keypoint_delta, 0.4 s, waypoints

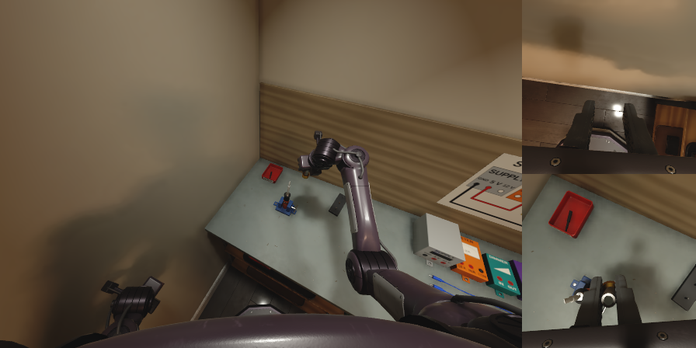R 191 540 503, -3 88 48, 100 0 6, 13. L -376 717 84, -35 92 16, 42 0 91, 30. Base. Camera 822, 0 75 66, 100 0 0

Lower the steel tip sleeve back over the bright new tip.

R438507497501508481476508485 L500500500 B500500500
